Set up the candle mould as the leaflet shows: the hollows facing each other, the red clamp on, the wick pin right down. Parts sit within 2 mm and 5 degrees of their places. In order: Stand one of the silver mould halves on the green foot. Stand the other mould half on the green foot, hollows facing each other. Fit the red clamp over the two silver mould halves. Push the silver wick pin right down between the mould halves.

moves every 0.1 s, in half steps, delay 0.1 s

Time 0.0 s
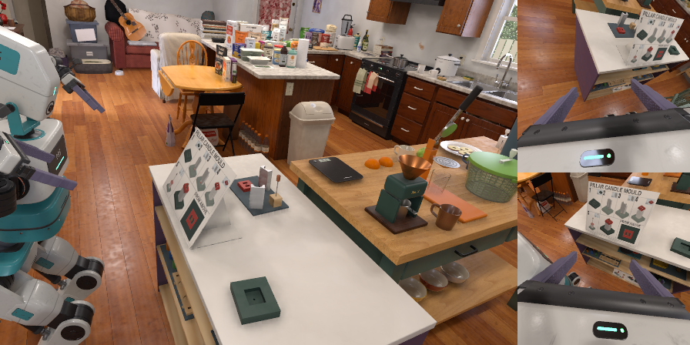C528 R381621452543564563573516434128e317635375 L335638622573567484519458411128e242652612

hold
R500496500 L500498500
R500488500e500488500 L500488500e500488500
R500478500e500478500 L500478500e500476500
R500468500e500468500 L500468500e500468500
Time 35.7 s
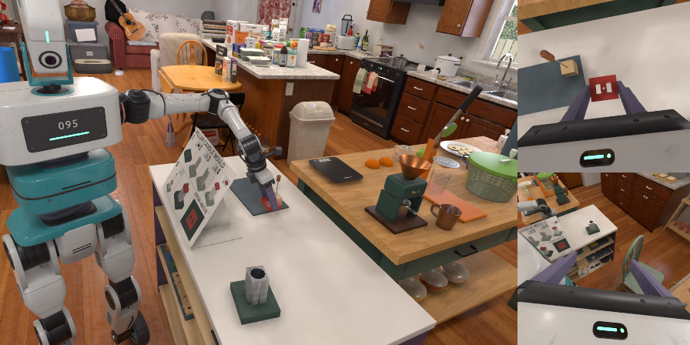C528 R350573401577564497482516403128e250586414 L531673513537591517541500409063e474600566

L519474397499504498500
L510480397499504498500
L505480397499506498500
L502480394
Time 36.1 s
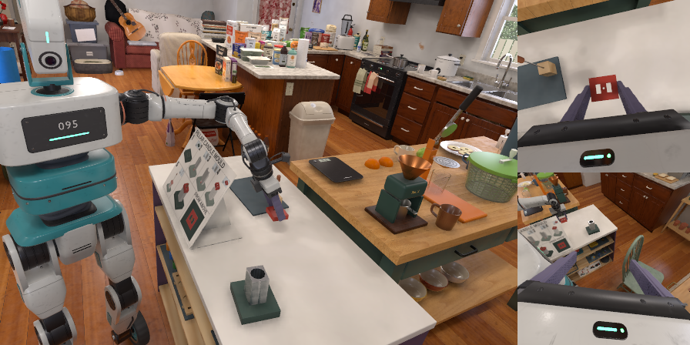C528 R350573401577564497482516403128e250586414 L534669493537591516539500408063e480601552

L495482395500504500500
L487486397500504500500
L481488398499504498500
L474490397499504498500
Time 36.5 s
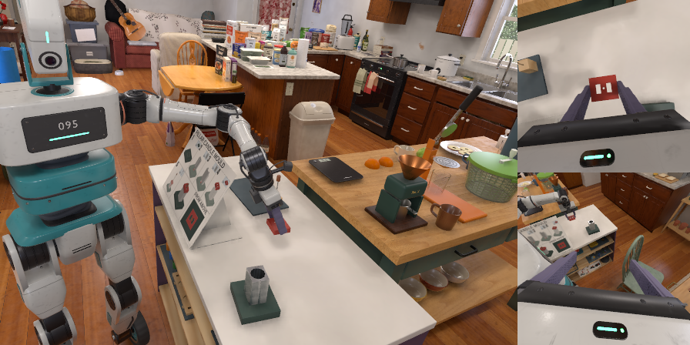C528 R350573401577564497482516403128e250586414 L533665470538591515536500407063e485602532

L469492397499506498500
L467494400
L465494401500504500500e483492410
L465498401
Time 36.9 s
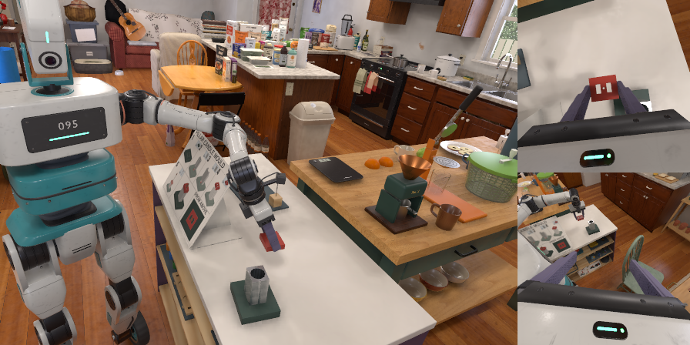C528 R350573401577564497482516403128e250586414 L527663448539591514534500406063e483602512

L467500405
L473506422499502498500
L482508444
L489510470
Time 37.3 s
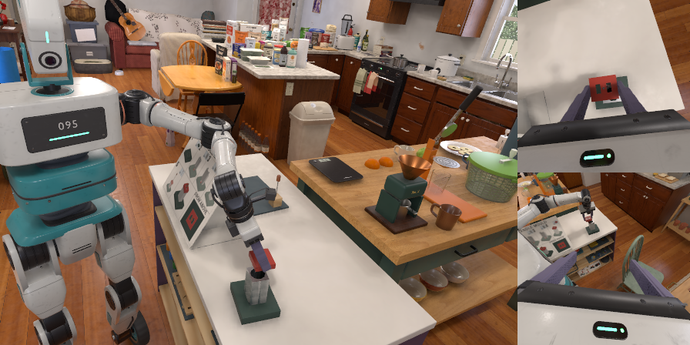C528 R350573401577564497482516403128e250586414 L520664428539591514532501405063e477601492

L496508487
hold
hold
hold
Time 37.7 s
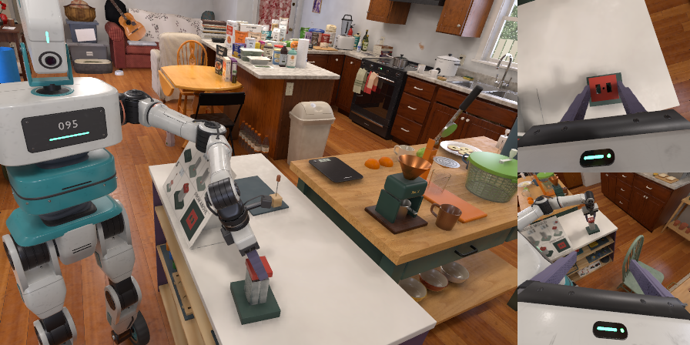C528 R350573401577564497482516403128e250586414 L518665424539591513532500405063e475602488

L500500500
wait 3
L500508500
L500514500
L500518500
L500518500
